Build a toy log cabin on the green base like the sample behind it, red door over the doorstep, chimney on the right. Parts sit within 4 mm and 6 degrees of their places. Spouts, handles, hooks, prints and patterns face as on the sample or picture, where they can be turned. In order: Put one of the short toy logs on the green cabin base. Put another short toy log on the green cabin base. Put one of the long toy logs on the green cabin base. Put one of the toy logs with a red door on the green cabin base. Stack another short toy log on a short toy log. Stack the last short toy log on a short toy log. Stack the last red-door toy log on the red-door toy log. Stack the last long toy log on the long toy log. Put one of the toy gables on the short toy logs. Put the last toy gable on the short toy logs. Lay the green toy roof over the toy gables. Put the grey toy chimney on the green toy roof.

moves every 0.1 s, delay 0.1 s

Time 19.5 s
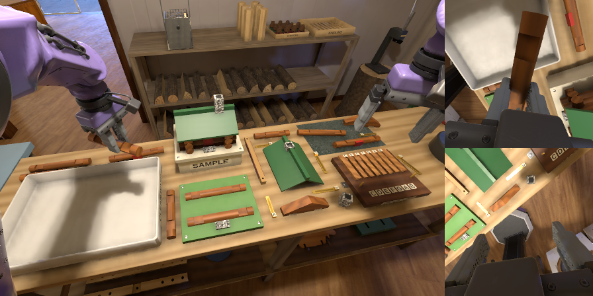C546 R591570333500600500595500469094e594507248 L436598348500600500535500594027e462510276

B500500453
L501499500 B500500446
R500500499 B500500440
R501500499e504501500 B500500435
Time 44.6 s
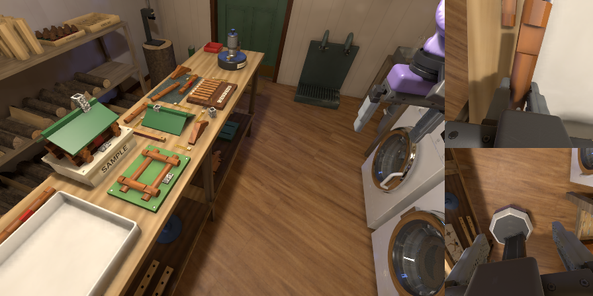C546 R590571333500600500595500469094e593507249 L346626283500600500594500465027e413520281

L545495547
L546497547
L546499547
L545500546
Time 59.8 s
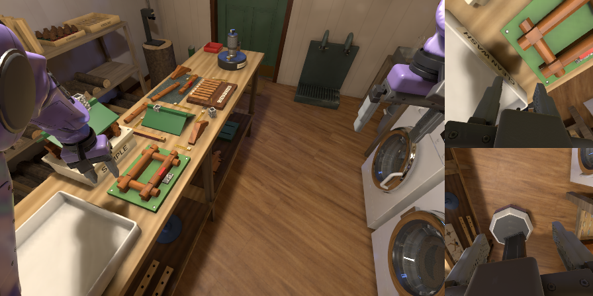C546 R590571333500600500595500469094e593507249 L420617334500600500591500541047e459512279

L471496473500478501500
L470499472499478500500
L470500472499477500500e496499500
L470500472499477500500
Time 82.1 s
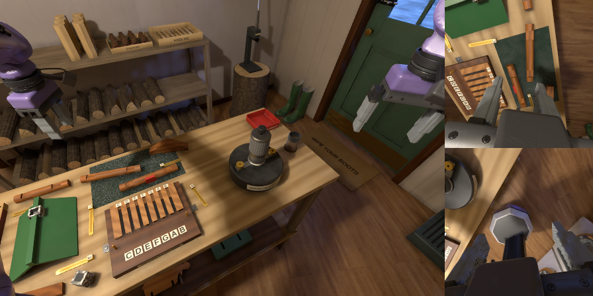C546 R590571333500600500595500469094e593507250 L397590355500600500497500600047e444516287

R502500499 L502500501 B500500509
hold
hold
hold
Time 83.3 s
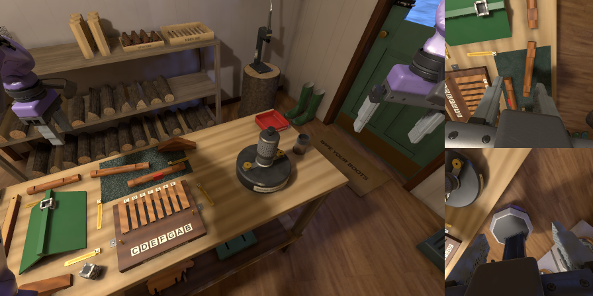C546 R590571333500600500595500469094e593507249 L389602358500600500486500599047e437523295

L466545509501488500500
L466545509501488500500
L467544509501488501500
L468542510501489501500
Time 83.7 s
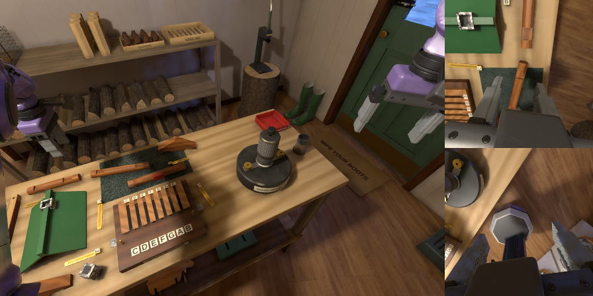C546 R590571333500600500595500469094e593507249 L377618361500600500472500596047e427536302

L473535509501491501500
L480526506501494500500
L489514503501496500500
hold
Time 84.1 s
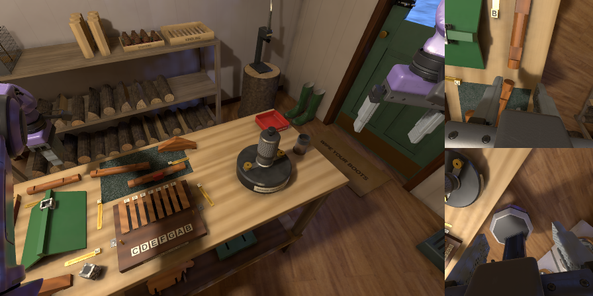C547 R590571333500600500595500469094e594507249 L368630364500600500462500592047e420546305

hold
hold
hold
L491503490500500500489
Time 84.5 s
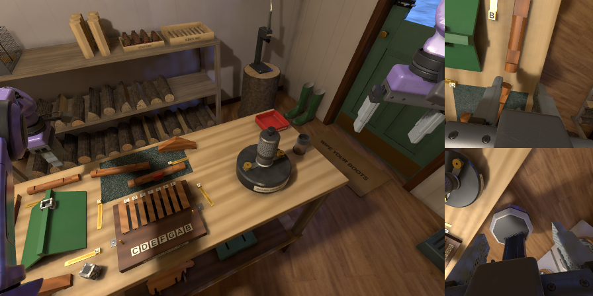C546 R590571333500600500595500469094e593507249 L367631364500600501461499592047e420546305

L481508480
L469516474
L463524476500501500500
L470534484e481526501
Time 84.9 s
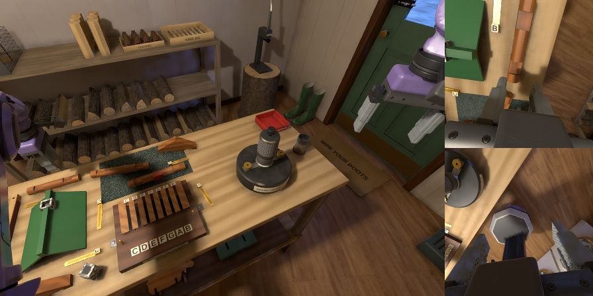C546 R590571333500600500595500469094e593507249 L360634358500600501461499592036e414548304

L483540492
L495541498
L500538500
L501530501
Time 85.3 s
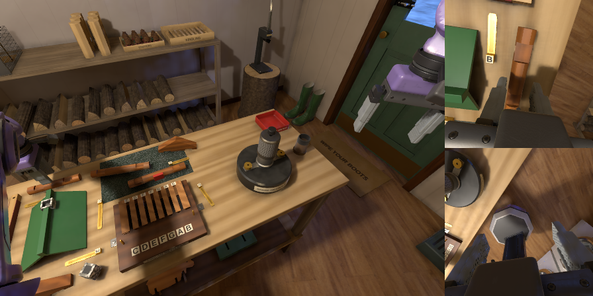C547 R590571333500600500595500469094e593507249 L354650354500600500461500592036e411558305

L500522500
L500512500
hold
hold
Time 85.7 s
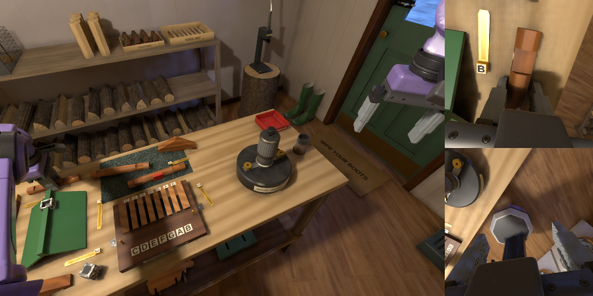C546 R590571333500600500595500469094e593507249 L354656355500600500461500592036e410562305

L501499500500500500482
hold
L500500500
hold
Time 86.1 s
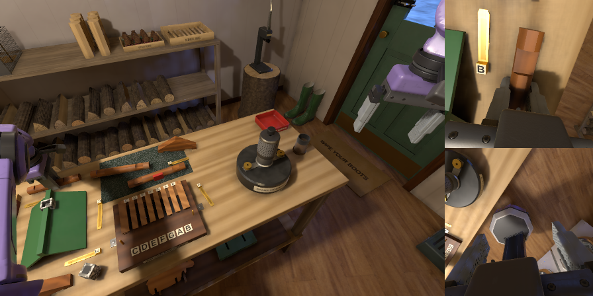C546 R590571333500600500595500469094e593507249 L354656355500600500461500592027e410562305

hold
hold
L500486500
L500470499
L502453495500502500500
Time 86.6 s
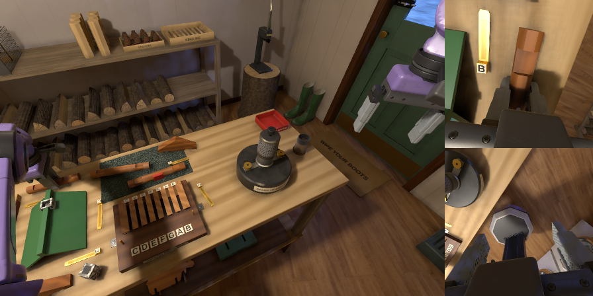C547 R590571333500600500595500469094e593507249 L354652354500600501461499592027e411558305

L505447486500506500500
L510454471499512500500
L514468457499518500500e519448484
L517483448499521500500
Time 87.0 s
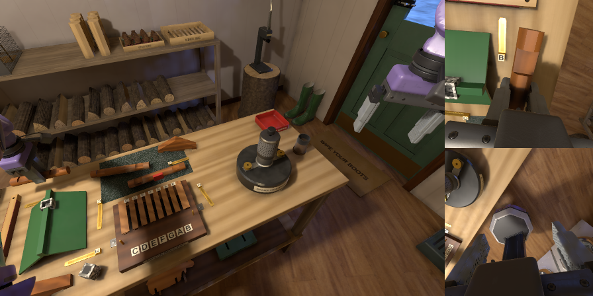C546 R590571333500600500595500469094e593507249 L358635344499600501477499597027e415541301

L518492445499523500500
L518497444499523499500
L518499445499523499500
L518500445499523500500
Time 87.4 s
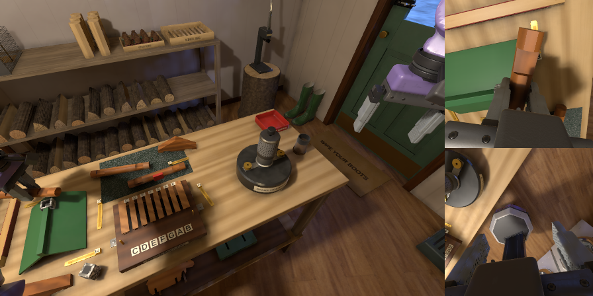C546 R590571333500600500595500469094e593507249 L363633327500600501501499600027e419526292

L517499445499523500500
L512499446499523500500
L505499449499523500500
L495500452499524500500
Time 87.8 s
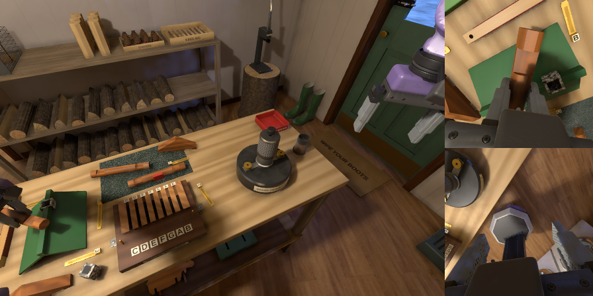C546 R590571333500600500595500469094e593507249 L368633308500600501530500596027e419517281

L485500454499523500500
L474500456499523500500e480497477
L467500458500523500500e481503487
L461499461500523500500e482508495
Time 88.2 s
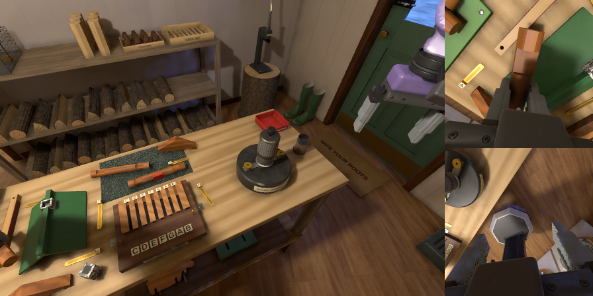C546 R590571333500600500595500469094e593507249 L360633292500600500556500583027e413515272

L459498462500523500500e482511500
L458498462499523500500e481513501
L458499461499523501500e480515502
L458499461500522501500e480517502
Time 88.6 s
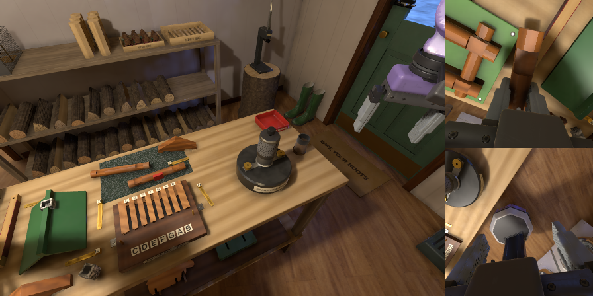C546 R590571333500600500595500469094e593507249 L345632277501600500577499564027e406519272

L460499463500522501500e478517499
L466499469500519501500e481515497
L475499476500514501500e485512498
L486499486500508500500
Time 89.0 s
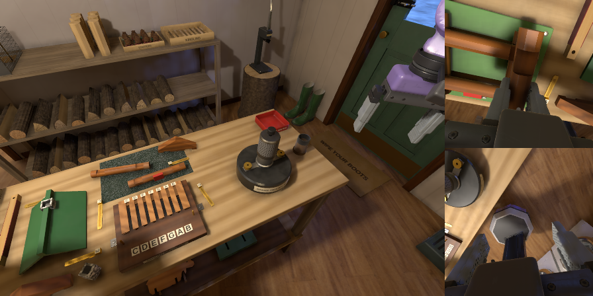C546 R590571333500600500595500469094e593507249 L333632266500600500590500543027e399525271

hold
hold
hold
hold
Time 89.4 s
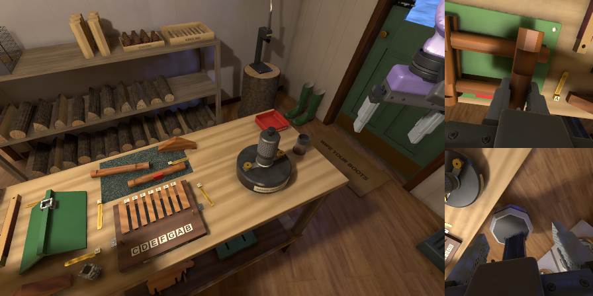C546 R590571333500600500595500469094e593507249 L331632264500600500591500541027e397526271

L505508500500499500500
L509516500500498500500
L509523500
L505524500
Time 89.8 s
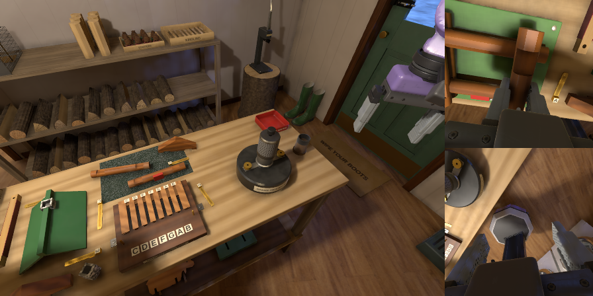C546 R590571333500600500595500469094e593507249 L334638264500600500591500542027e397527271

L502521499
L501517499
L500512500
L500509500
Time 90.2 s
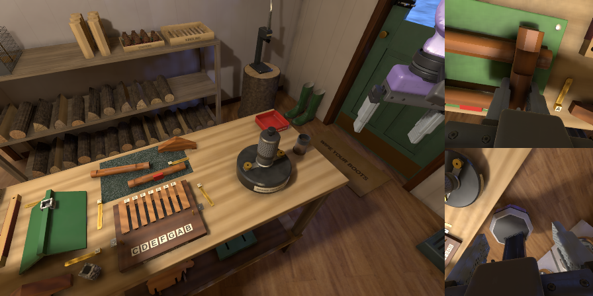C546 R590571333500600500595500469094e593507249 L334644264501600500591499542027e394530271

L500505500
hold
hold
hold
L500500500500500500519
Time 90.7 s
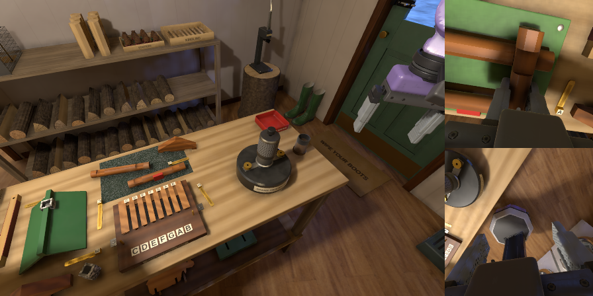C546 R590571333500600500595500469094e593507249 L334645264500600500591500542027e393531271

hold
hold
L500496500
L500485500
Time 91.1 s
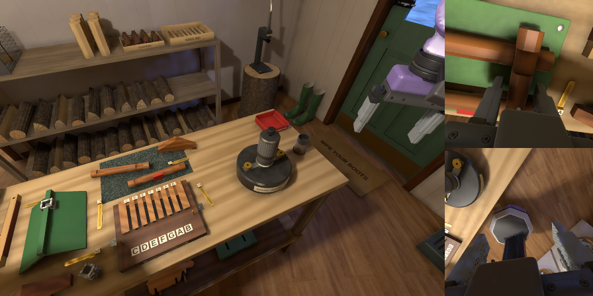C546 R590571333500600500595500469094e593507249 L334645264500600500591500542046e393531271

L501472501
L507458507500503500500
L516451514500507500500e534472507
L528457526500512500500
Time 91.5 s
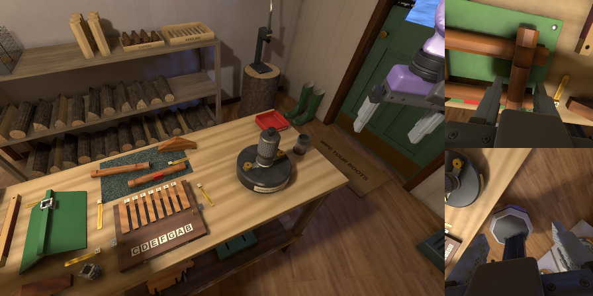C546 R590571333500600500595500469094e594507249 L335634266500600500591500540046e401523272

L539469535500516500500
L545483542500520500500
L547492544500521500500
L548498545499522499500
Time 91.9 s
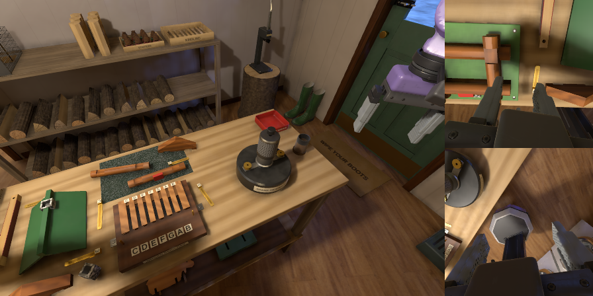C546 R590571333500600500595500469094e593507249 L348624278499600500598501521046e416515275

L548500545500521499500
L548501545500521499500e533494509
L549501545500521499500
L549501545500522500500
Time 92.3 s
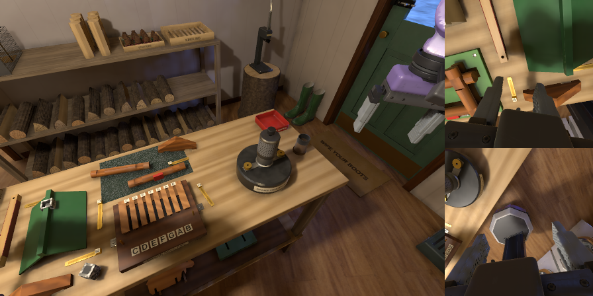C546 R590571333500600500595500469094e593507249 L366623294500600500600500495046e428512279

L548500545500522500500
L548500545500522499500
L548500545500521499500
L548500546501521499500e523502507
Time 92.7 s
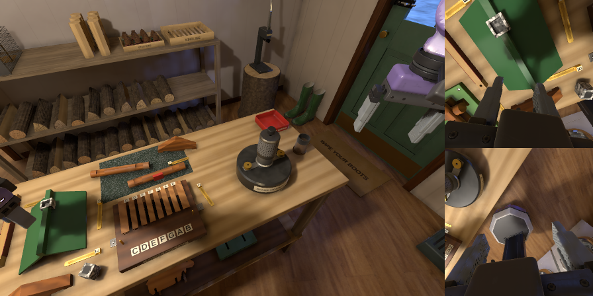C546 R590571333500600500595500469094e593507249 L383623311499600499595500468046e438511281

L548500546501521499500
L549501546501521499500
L549502546500521499500
L548504546500521500500
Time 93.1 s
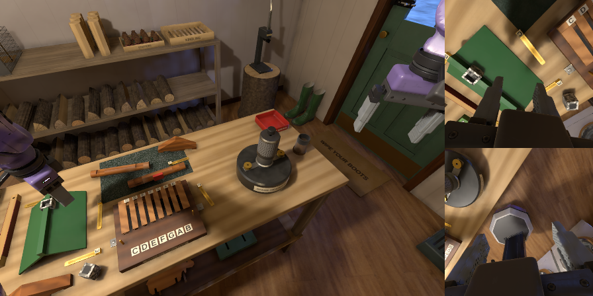C546 R590571333500600500595500469094e593507249 L400623327500600500583500445046e446513284

L547506545500522500500
L547509545501521499500e515514517
L547511545501521499500
L547512545501521499500
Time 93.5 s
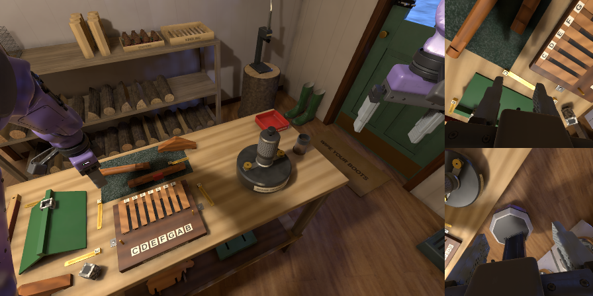C546 R590571333500600500595500469094e593507249 L417626344499600499566500425046e452518290

L546512543501520499500
L538511537501517499500
L529508528501513500500
L516505516
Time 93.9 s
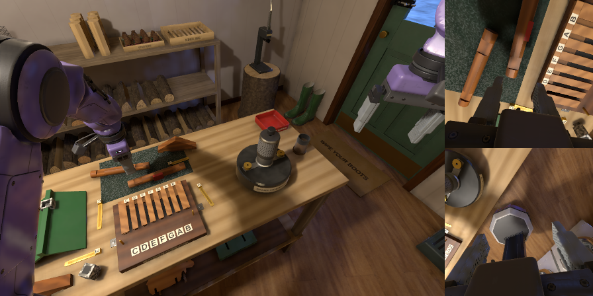C546 R590571333500600500595500469094e593507249 L432630358500600500546500411046e455524296

hold
hold
L500499500500500499500
hold
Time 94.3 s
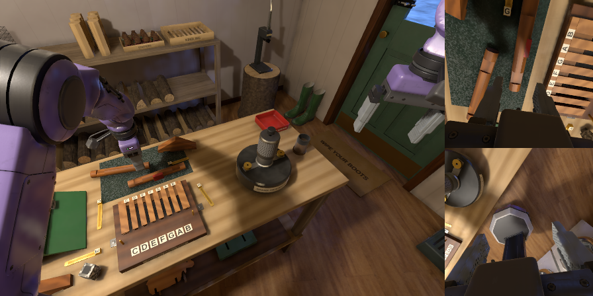C546 R590571333500600500595500469094e593507249 L435631361499600500542500409046e455525297

hold
L507507504500500500490
L515515507
L523526511500499500500
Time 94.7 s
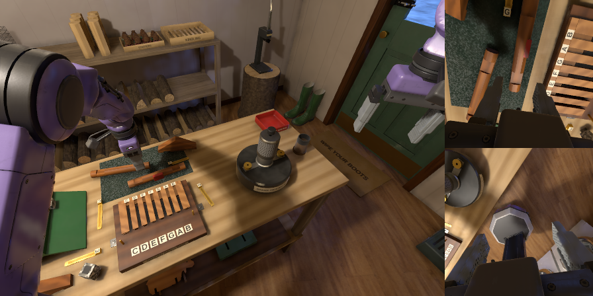C546 R590571333500600500595500469094e593507249 L437632362500600500542500409036e456527298

L525532512
L519537509e511526515
L511537505
L504534501
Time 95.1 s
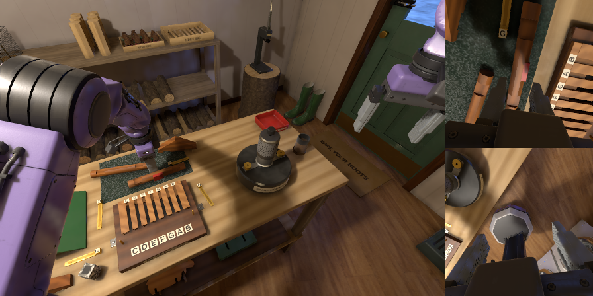C546 R590571333500600500595500469094e593507249 L444644365500600500543500410036e459536303

L500529500
L499523500
L500517500
L500510500
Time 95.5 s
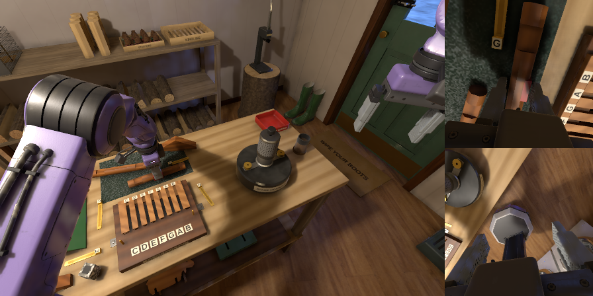C546 R590570333500600500595500469094e593507249 L445654366500600500543500410036e459541307

L500504500
hold
L500500499500500500483
hold
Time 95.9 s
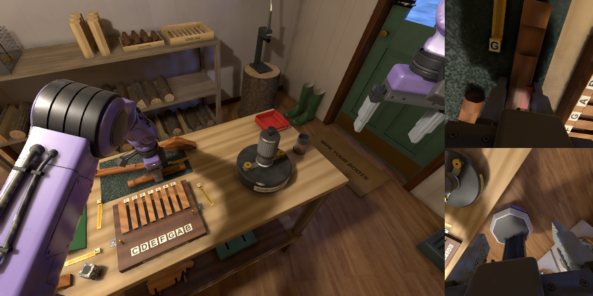C546 R590571333500600500595500469094e593507249 L445656366500600500543500410034e458542307

hold
hold
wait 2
L500486500
L499472500
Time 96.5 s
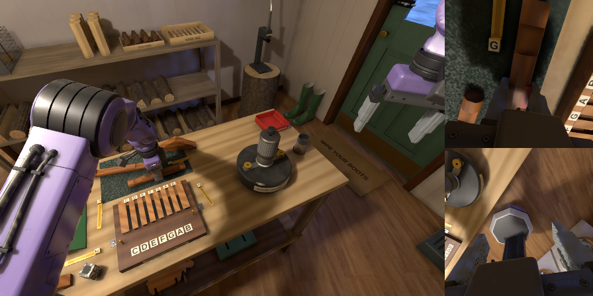C546 R590571333500600500595500469094e593507249 L445655365500600500543500410029e459541307

L496455497
L491448491e501466479
L479454479
L467466468
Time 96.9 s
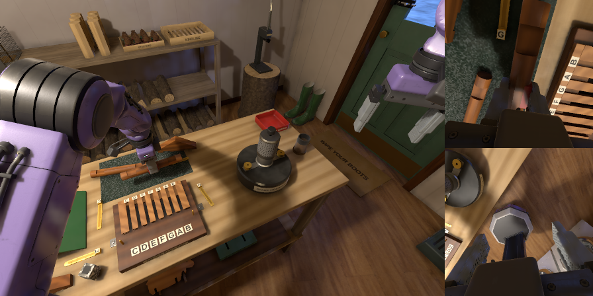C546 R590571333500600500595500469094e593507249 L441638363500600500543500410029e458530300

L457481459
L454490457
L453496455
L454497455e478482483
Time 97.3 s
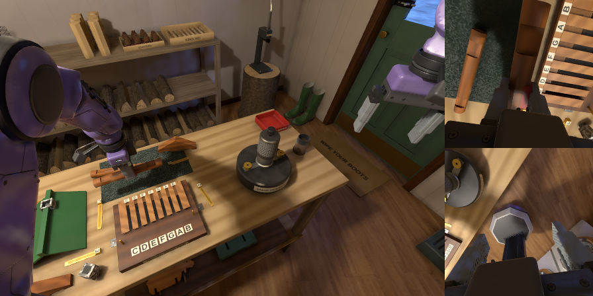C546 R590571333500600500595500469094e593507249 L426633348501600500543500410029e451520292

L454498454e478484483
L454498455
L453498455
L453498455
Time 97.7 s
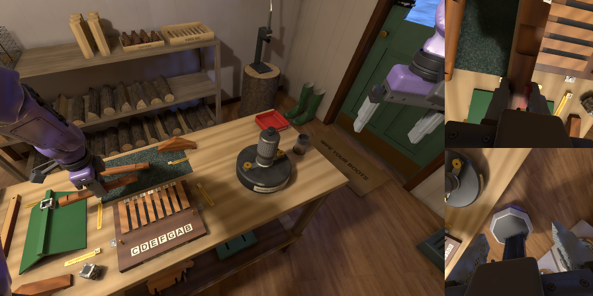C546 R590571333500600500595500469094e593507249 L409633331501600500543500410029e441514286

L453498455
L453498455
L454498455e475494482
L454498455500501501500e475496482
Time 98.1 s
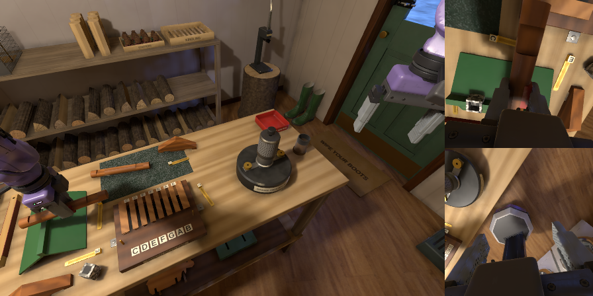C546 R590571333500600500595500469094e593507249 L393632315501600500543500410029e430511278

L453498455
L453497455
L453498455e477501484
L453498455e482504493
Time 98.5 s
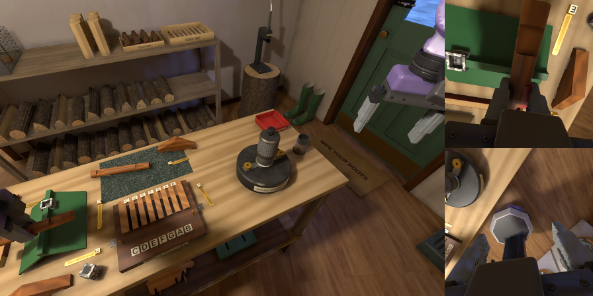C546 R590571333500600500595500469094e593507249 L376631298501600501542500409029e421511271

L452498455e486507501
L452497456e486509506
L452497456e482511503
L452496456e476510495
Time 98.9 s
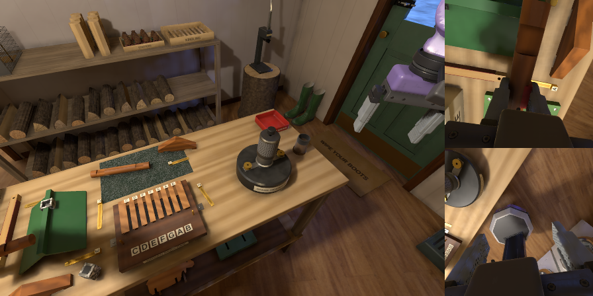C546 R590571333500600500595500469094e593507249 L359631282501600501542500409029e414513271

L452497455e473512492
L453497455e472514491
L453498455e472516490
L454498456e472519492
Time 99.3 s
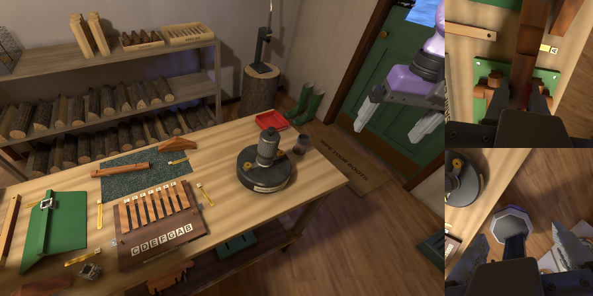C546 R590571333500600500595500469094e593507249 L343630266501600501542500409029e404518267

L454498456e471521492
L456497457e472523495
L462498464e476521494
L472498473e482518496
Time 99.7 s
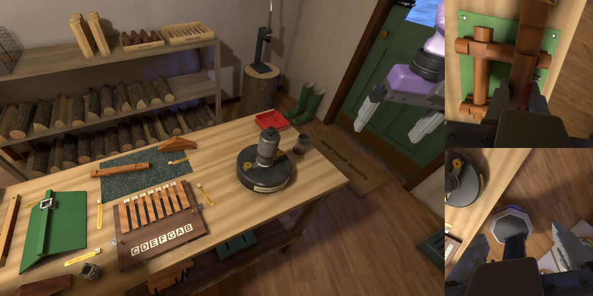C546 R590571333500600500595500469094e593507249 L327629250501600500542500409029e394526265

L484499485e490511498
hold
hold
hold
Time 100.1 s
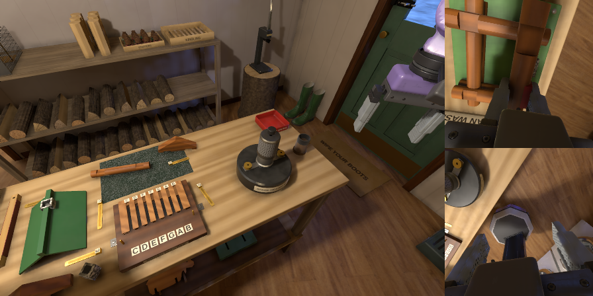C546 R590571333500600500595500469094e593507249 L323629246500600500542500409029e392529264

hold
L500509500
L501518499
L501525499
